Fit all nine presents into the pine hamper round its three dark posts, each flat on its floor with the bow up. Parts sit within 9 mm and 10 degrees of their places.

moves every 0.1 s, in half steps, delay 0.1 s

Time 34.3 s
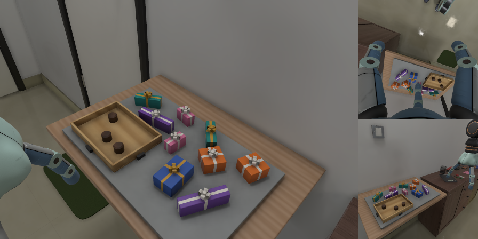C540 R460565283500600500441500581142t500418647i571541647m429541647e395464240

hold
B504501500
B513504500
B525507500
B537511500
B547514500
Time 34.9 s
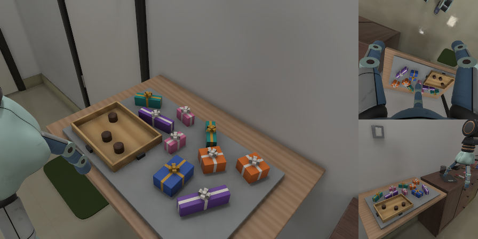C540 R466565290500600500441500581142t500418647i571541647m429541647e401464248

B555516500
B559517500
B560517500
B559517500
B555516500
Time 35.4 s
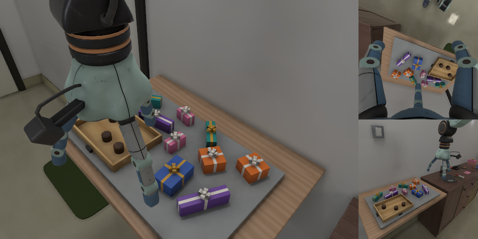C540 R486565317500600500441500581142t500418647i571541647m429541647e421464274

B548514500
B540512500
B529508500
B517505500
hold
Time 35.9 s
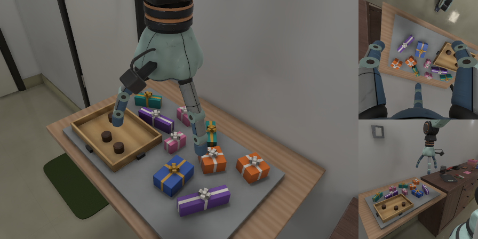C540 R499565333500600500441500581142t500418647i571541647m429541647e433464290

hold
hold
hold
hold
hold
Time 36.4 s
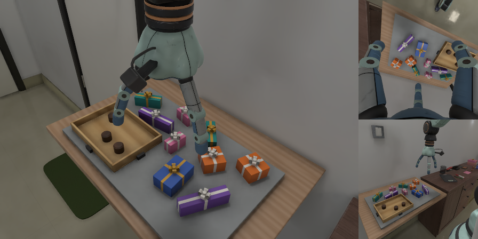C540 R498565333500600500441500581142t500418647i571541647m429541647e433464289

hold
R506512499t500503500i497498500m503498500
R516526498t500512500i490494500m510494500
R528548497i490494500m510494500
R538570496500502500500t500510499i491495499m509495499
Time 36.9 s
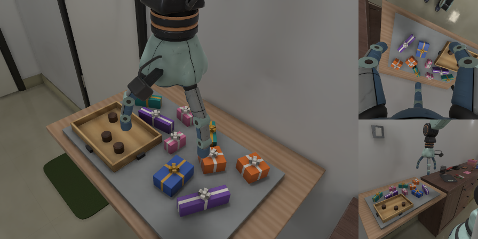C540 R501570332500600500441500581127t500428647i562536647m438536647e437466292

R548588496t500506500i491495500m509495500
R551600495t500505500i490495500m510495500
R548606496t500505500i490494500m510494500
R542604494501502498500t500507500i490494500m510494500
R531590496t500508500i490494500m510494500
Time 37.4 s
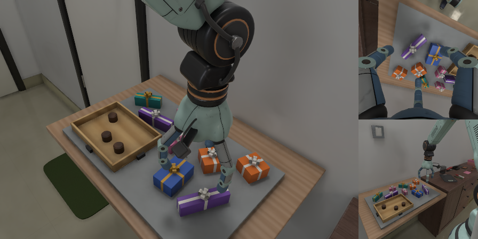C540 R513594331499600500442500581102t500437647i549528647m451528647e453474299

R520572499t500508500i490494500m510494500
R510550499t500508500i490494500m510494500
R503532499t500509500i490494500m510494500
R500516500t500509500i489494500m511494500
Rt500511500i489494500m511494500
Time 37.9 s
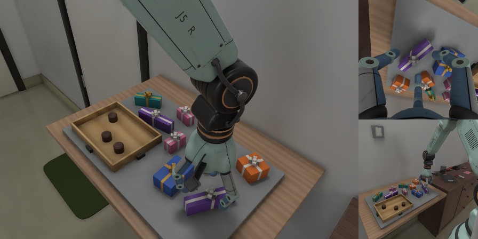C540 R517610331500600500442500582067t500452647i533519647m467519647e464484303

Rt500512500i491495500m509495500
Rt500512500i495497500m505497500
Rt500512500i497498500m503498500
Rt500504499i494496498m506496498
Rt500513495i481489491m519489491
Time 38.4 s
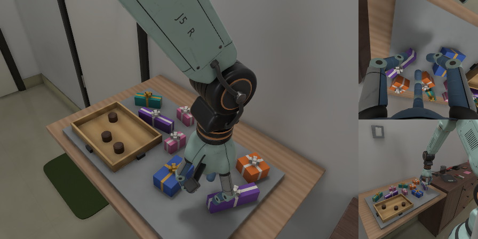C540 R517609331500600500442500582042t500468647i524514647m476514647e464483303

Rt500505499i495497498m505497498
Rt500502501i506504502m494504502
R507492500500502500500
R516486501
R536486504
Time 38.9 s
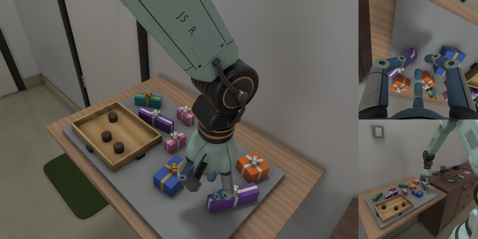C540 R518608331500600500443500582036t500473646i522513646m478513646e464483303

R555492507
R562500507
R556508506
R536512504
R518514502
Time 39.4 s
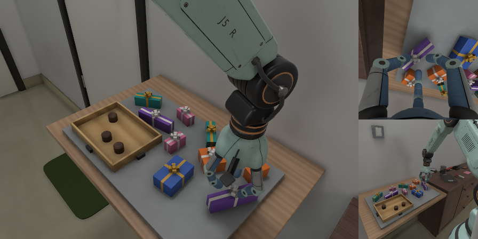C540 R532608333499600500443500582038t500473646i523514646m477514646e471490304

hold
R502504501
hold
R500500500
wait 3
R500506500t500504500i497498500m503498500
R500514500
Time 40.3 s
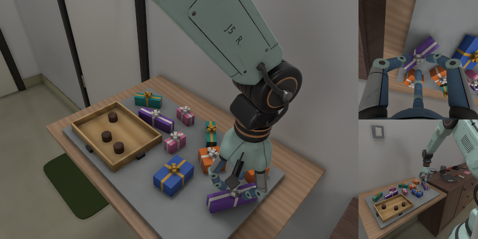C540 R533609333500600500443500582038t500473646i523514646m477514646e472491305

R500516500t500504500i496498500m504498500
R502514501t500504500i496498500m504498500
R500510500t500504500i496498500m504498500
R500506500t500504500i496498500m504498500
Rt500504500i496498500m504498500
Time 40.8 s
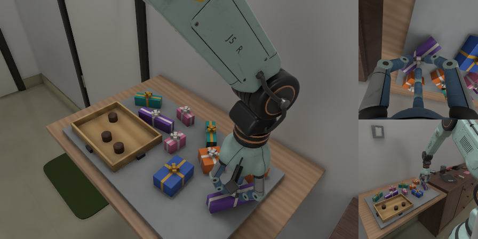C540 R533613333500600500443500582025t500480646i518511646m482511646e473493305

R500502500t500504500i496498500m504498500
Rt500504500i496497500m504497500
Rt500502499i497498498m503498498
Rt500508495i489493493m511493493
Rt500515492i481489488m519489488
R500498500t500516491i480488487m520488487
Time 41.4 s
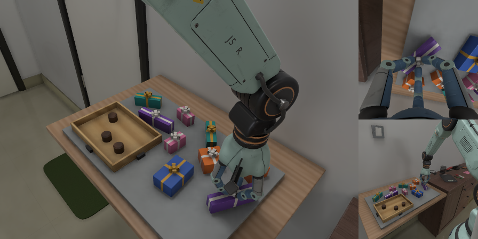C540 R533613333500600500443500582017t500484646i514508646m486508646e474493305

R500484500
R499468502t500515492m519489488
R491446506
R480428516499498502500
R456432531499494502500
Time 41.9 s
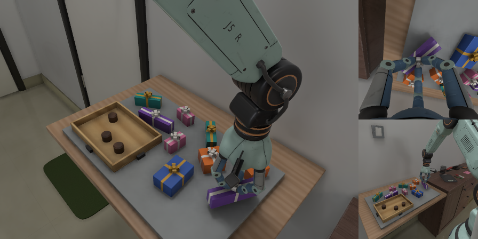C540 R531605334500600500443500582016t500484645i514508646m486508645e468488304

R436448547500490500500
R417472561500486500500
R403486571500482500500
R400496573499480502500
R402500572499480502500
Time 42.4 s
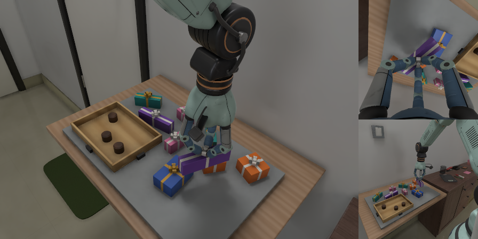C540 R511595349500600500433501574016t500484645i514508646m486508645e454479308

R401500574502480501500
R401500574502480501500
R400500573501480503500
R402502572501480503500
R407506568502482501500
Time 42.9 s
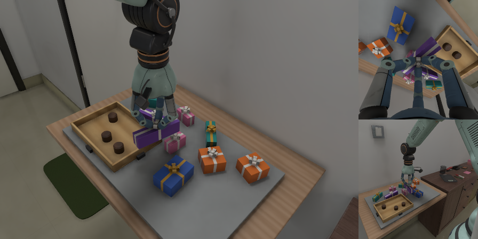C540 R484595368500600499420500560016t500484645i514508646m486508645e444477315

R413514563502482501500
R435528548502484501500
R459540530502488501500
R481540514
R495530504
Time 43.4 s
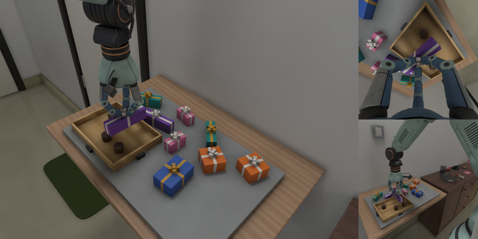C540 R466602381500600500413500549016t500484645i514508646m486508645e440481324

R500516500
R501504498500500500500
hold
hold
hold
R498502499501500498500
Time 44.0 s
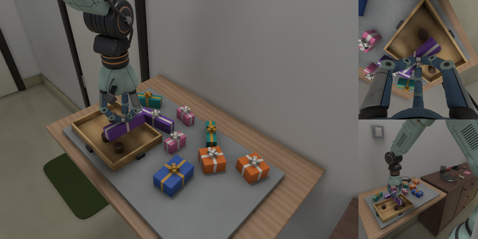C540 R466605381500600500413500549016t500484645i514508646m486508645e441482325

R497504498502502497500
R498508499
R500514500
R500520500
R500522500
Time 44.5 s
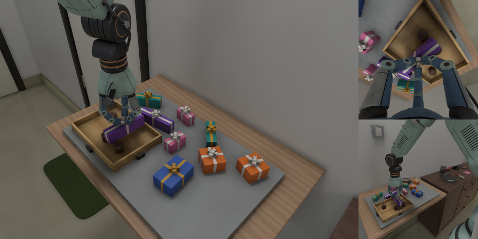C540 R465608381501600501413501549016t500484645i514508646m486508645e441483326

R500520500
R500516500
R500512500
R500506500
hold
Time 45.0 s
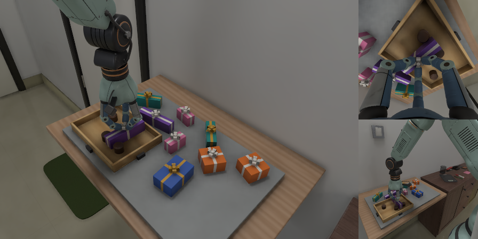C540 R465612381501600501413501549016t500484645i514508645m486508645e442484328

hold
R500502500t500508497i490494495m510494495
Rt500500501i499500500m501500500
Rt500498500i502501500m498501500
Rt500496500i503502500m497502500
Rt500492500i507504500m493504500
Rt500491500i508504500m492505500
Rt500494500m494503500
Ri503501501m497501501
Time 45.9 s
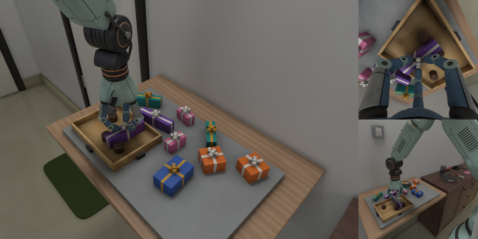C540 R465613381501600501413501549035t500474646i522513646m478513646e442485328

R501494498
R504484498
R517472497
R538466494
R564470487499502502500
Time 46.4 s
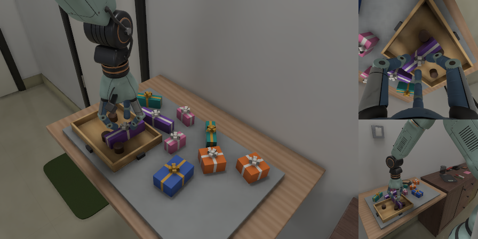C540 R468608380501600501413501549038t500473646i524513647m476513647e443482325

R586480482
R594492480
R594500480
R583506483497502501500
R566514486
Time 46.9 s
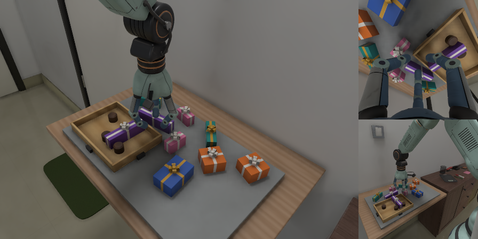C540 R491605376500600501414500550038t500473646i524513647m476513647e453487323

R547520490
R525522495
R508516498
hold
hold
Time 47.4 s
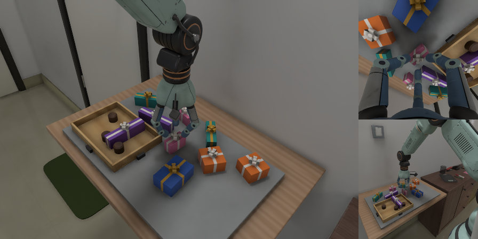C540 R500609374500600499414500551038t500473646i524513647m476513647e457491324

R500500500
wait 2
R500506500t500504501i495498500m505498500
R500514500502502501500
R502516501t500505500i495497500m505497500
R500516500500500500500t500506500i495497500m505497500
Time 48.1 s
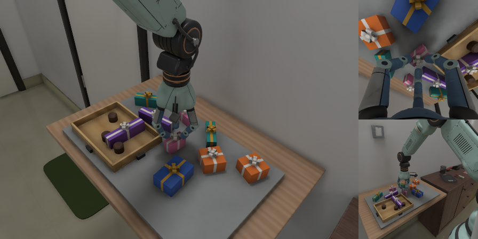C540 R500612374499600500414499551029t500477647i519511647m481511647e458492324

R500510500t500506500i495497500m505497500
R499506502t500505500i495497500m505497500
Rt500506500i495497500m505497500
Rt500504499i495497498m505497498
Rt500510495i487493493m512493493
R500502500t500516491i480489487m520489487
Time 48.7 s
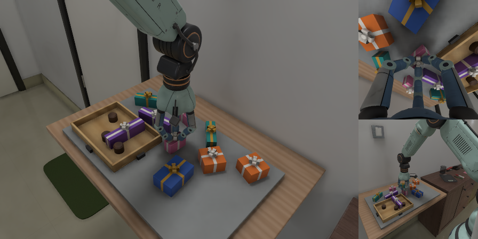C540 R500613374500600500414500551018t500483648i515508648m485508648e458492325

Rt500518490i478488485m522488485
Rt500517491m521488486
R500498500i479487486
R500486500t500516491
R498472499
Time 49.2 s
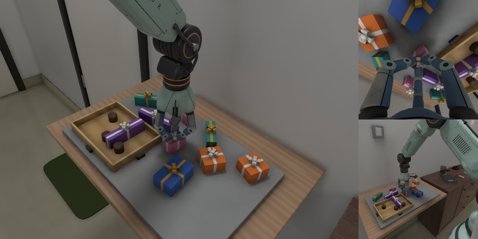C540 R500613374500600500414500551016t500484646i514508646m486508646e458492324

R492450497
R483434493
R461434486
R437446476500498500500
R414468467
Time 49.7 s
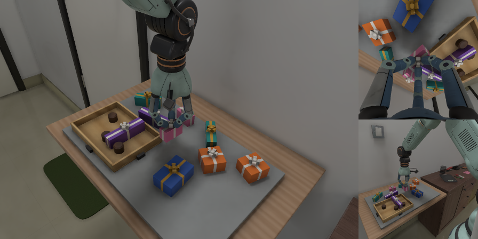C540 R495600372500600500414500551016t500484646i514508646m486508646e452484319

R401486461499498502500
R401502461499498502500
R410514465
R436530477499498502500
R461542486
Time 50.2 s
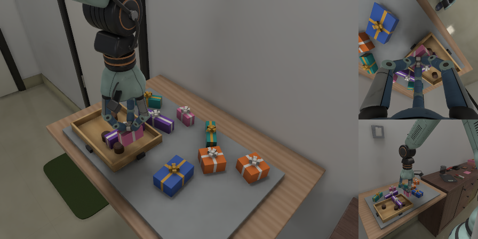C540 R471597363500600500413500550016t500484646i514508646m486508646e439473310

R483540493
R495528497
R498514499
R500504500
hold
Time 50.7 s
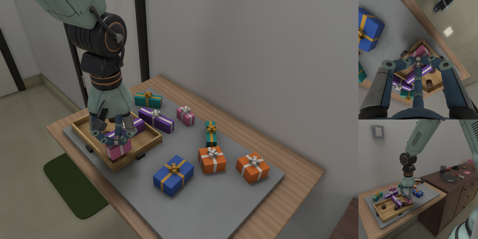C540 R466605361500600500413500549016t500484646i514508646m486508646e440474314

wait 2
R500502500503498499500
R500504500
R500510500
R502514501
R502520501
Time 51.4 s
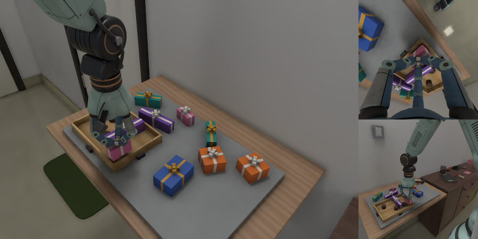C540 R465606361500600501412499548016t500484646i514508646m486508646e440475314

R500522500
R500520500
R500516500
R500510500i480486486m520488487
R500506500
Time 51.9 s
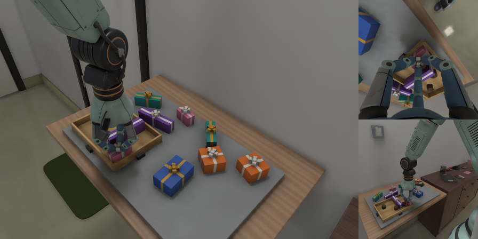C540 R466612361500600501412499548016t500484646i514508646m486508646e442478317

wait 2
Rt500513494i485490491m516491491
Rt500504498i494496497m506497497
Rt500499500i501500500m499500500
Rt500497500i502501500m497501500
Rt500495500i504502500m496502500
Rt500490500i509505500m491506500
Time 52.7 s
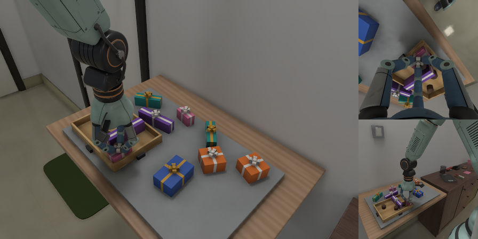C540 R466612361500600501412499548020t500482647i516509647m484508647e442478317

Rt500492500i508505500m492505500
Rt500496500i505503500m495503500
hold
hold
R500498500
R504486501
